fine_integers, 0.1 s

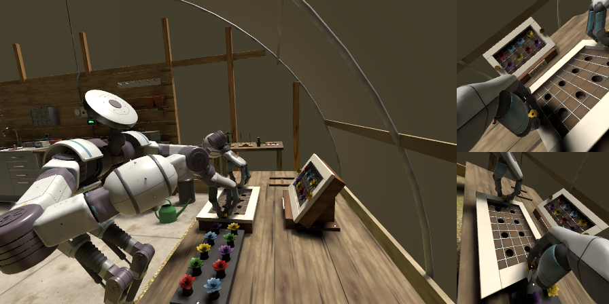R 751 -197 84, -1 -1 -100, 71 70 -1, 15, tips 19 40 153, 34 76 154, 9 76 153. L 749 127 84, 0 1 -100, -97 23 0, 16, tips 22 -41 152, 34 -77 154, 9 -78 154. Base. Camera 950 -925 445, -22 96 -18, 98 21 -6
75141,-19721,8375,-12138,-28893,181,1519,1899,4023,15269,3412,7602,15401,905,7561,15329,74928,12654,8449,-19504,24571,117,1640,2228,-4099,15238,3362,-7726,15400,901,-7832,15380,0,0,0

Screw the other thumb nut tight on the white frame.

75102,-19570,8484,-17232,-26263,56,53,2397,5281,14917,3261,7060,15256,903,7221,15179,75014,12802,8639,-14706,27707,-83,168,2324,-6197,14536,3173,-6605,15042,852,-6729,14950,1,2,0
